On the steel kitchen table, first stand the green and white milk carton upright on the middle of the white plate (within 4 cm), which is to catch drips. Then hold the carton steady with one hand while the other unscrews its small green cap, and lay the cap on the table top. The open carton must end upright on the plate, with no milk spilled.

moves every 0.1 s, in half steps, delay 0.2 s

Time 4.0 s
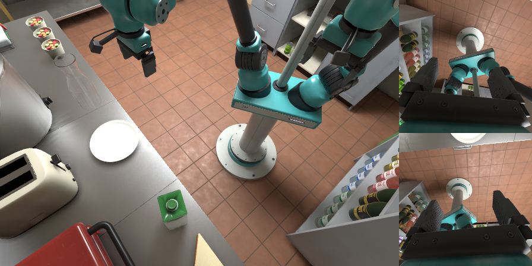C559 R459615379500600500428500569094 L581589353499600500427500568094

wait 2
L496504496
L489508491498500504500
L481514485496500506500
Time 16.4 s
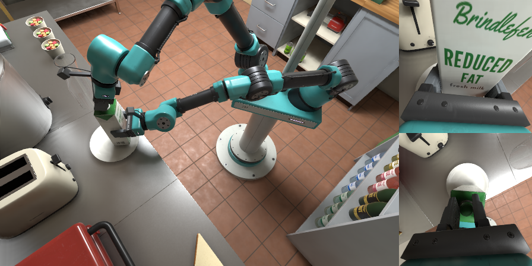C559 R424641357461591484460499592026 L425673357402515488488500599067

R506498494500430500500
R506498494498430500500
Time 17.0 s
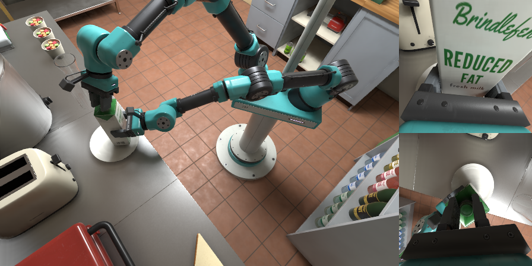C559 R426641355485591461406500534026 L425673357402515488488500599067

R508500501500430500500 L500506500
R506500500500442500500
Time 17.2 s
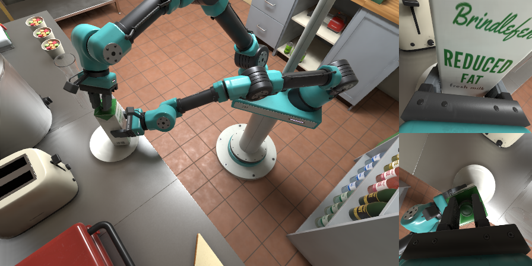C559 R428641355499591458400500501026 L425673357402515488488500599067

R504500500500456500517
R502500500500474500500
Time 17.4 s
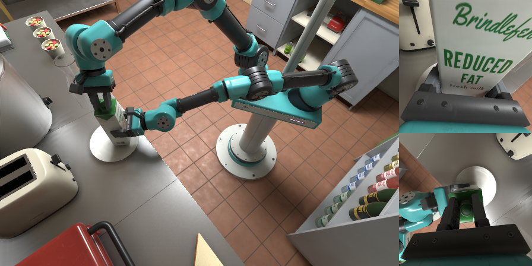C559 R428641355509591459402500478026 L425673357402515488488500599067

hold
hold
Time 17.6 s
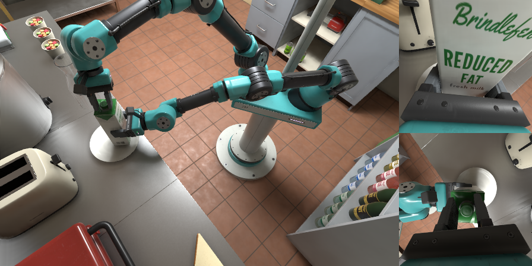C559 R429641355513591460405500468041 L425673357402515488488500599067

R500500500500502500500
R498500500500518500500
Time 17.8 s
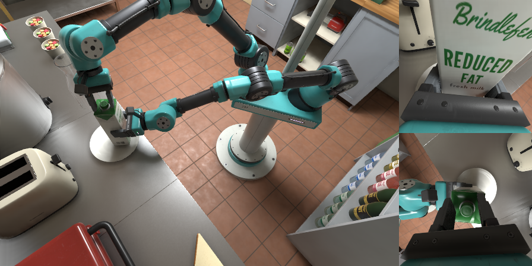C559 R429641355514591460406500467043 L425673357402515489488500599067

R496500500500540500500
R494498500500560500500
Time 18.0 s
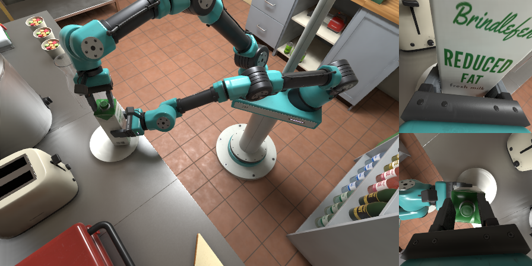C559 R429641355512591459404500472043 L425673357402515489488500599067

R492498499500572500500
R490498501500578500500
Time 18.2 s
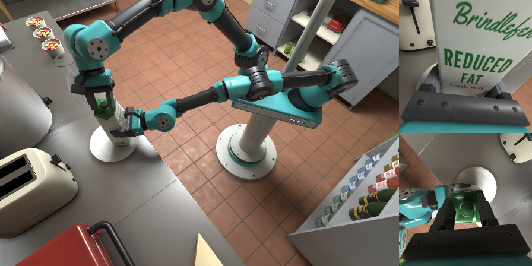C559 R428641355503591458400500493043 L425673357402515489488501599067

R492500501498576500500
R492500503498574500500
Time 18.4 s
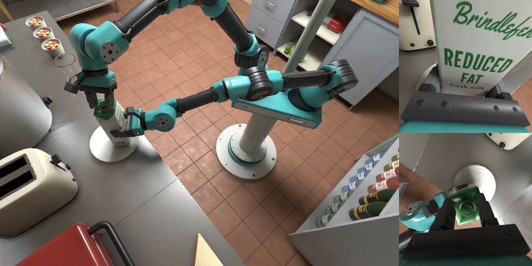C559 R427641355491591459403500523043 L425673357402515489488500599067

R494500504500570500500
R494498504500570500500
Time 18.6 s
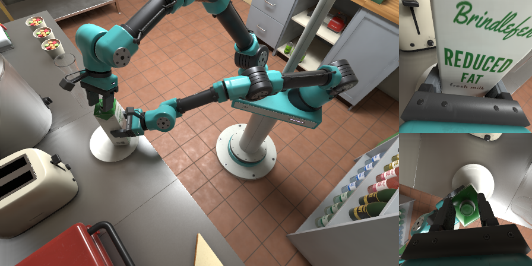C559 R426641356480591463413500549043 L425673357402515489488500599067

R496500506500572500500
R496502506500574500500
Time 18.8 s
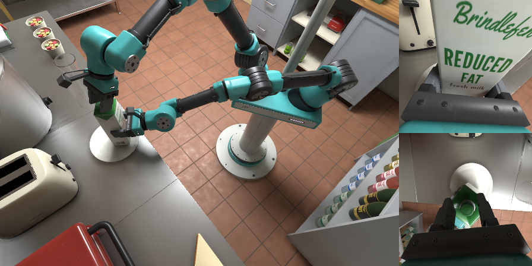C559 R425640356471591470428500570043 L425673357402515489488500599067

R495502508500574500500
R497500508500580500500
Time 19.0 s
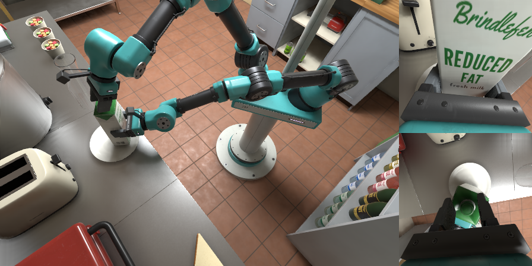C559 R425640357465591477445500583043 L425673357402515489489500599067

R497500510500586500500
R497502510500590500500
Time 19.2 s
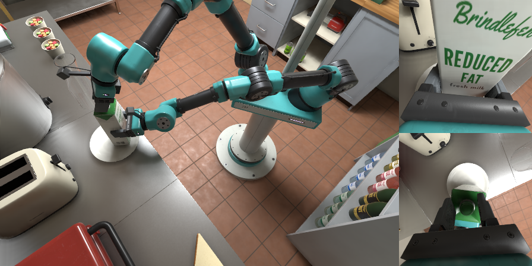C559 R424640358459591491478500598043 L425673357402515489489500599067

R501502510500590500500
R503502508500580500500
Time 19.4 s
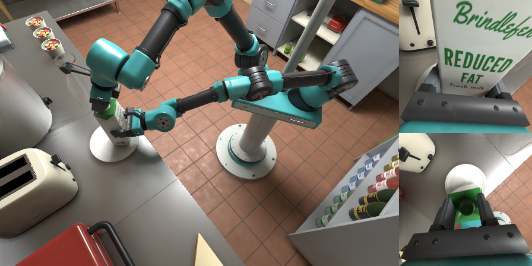C559 R424640359458591502503500600043 L425673357402515489489500599067

R501502508500562500460
R502502504500536500460
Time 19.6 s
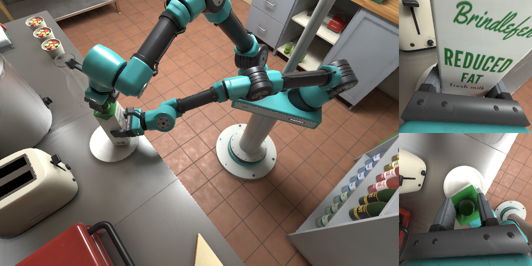C559 R425640360462591517541500591043 L425673357402515489489500599067

R502502500500514500463
R500500500
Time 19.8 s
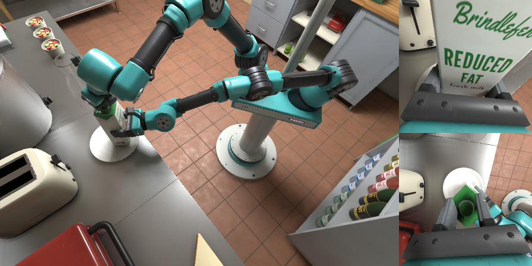C559 R425641360465591523555500584028 L425673357402515489489500599067

hold
hold
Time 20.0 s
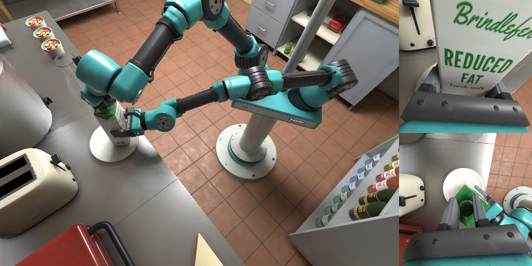C559 R425641360465591524556500583026 L425673357402515489489500599067

R500500500500496500500
R500500498500482500500
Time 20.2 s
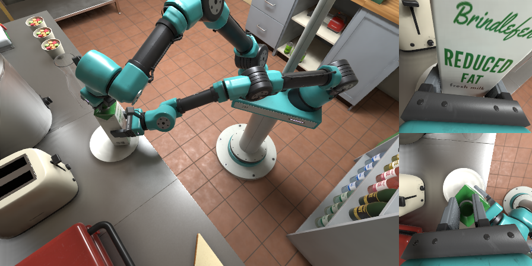C559 R425641360465591524556500583026 L425673357402515489489500599067

R498500496500466500500
R498500496500448500500
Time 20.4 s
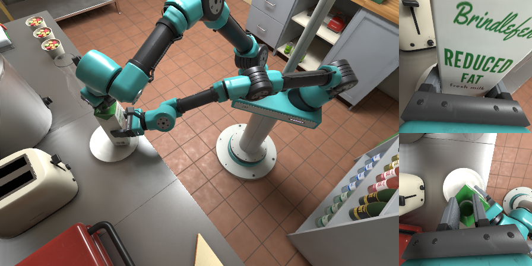C559 R425641360464591522551500586026 L425673357402515489488500599067

R498500494500434500500
R499500492500428500500
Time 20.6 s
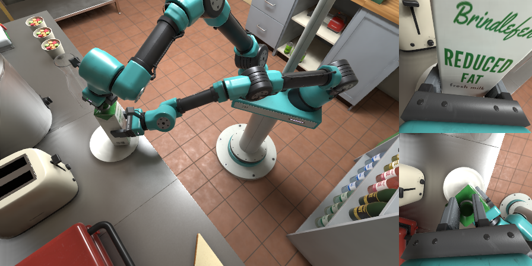C559 R424641360461591515535500594026 L425673357402515488488500599067

R501500492500426500500
R503500490500426500500
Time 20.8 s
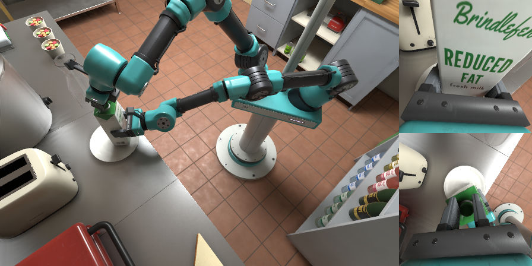C559 R424641359458591504508500600026 L425673357402515488488500599067

R503500490500426500500
R503500492500426500500
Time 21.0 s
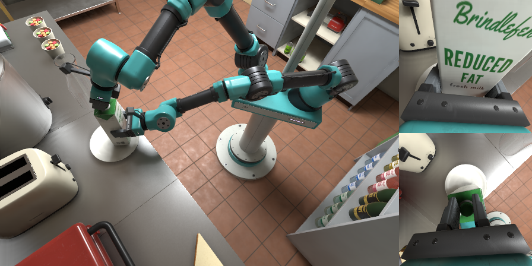C559 R424641358458591495487500599026 L425673357402515488488500599067

R505500492498426500500
R507498492498428500500
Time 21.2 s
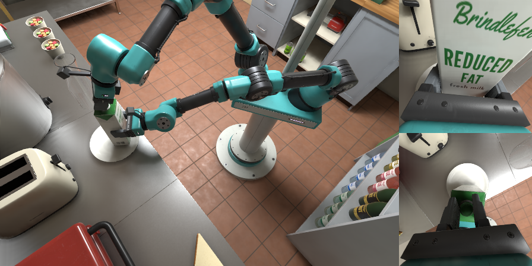C559 R424641357461591484460499592026 L425673357402515488488500599067

R506498494500430500500
R506500494500430500500
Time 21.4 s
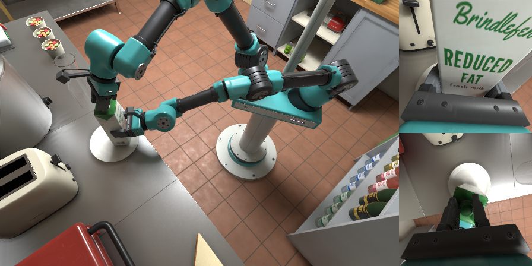C559 R425641356469591471431500573026 L425673357402515488488500599067

R506500494500428500500
R508500497500428500500
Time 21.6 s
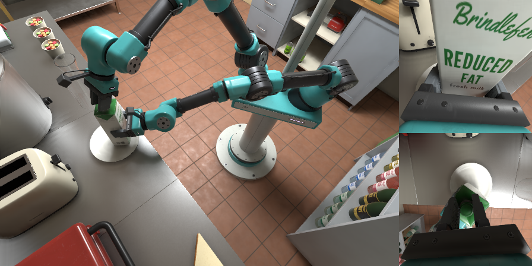C559 R426641356475591466419500559026 L425673357402515488488500599067

R508500499500428500500
R508500499500428500500
